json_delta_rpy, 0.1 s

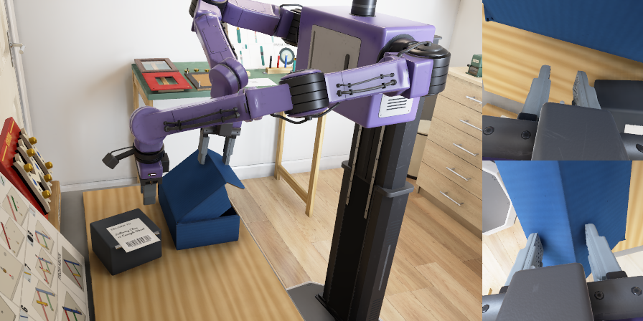R 456 -5 165, 14 -2 -99, 98 -15 14, 54. L 627 -12 95, -4 -25 -97, 14 96 -25, 30. Camera 911 955 677, -44 -79 -44, -89 46 5

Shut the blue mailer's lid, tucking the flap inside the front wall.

{"left": {"position": {"x": -0.4, "y": -0.7, "z": 0.1}, "rotation": {"roll": 0.0, "pitch": 0.1, "yaw": -0.2}}}
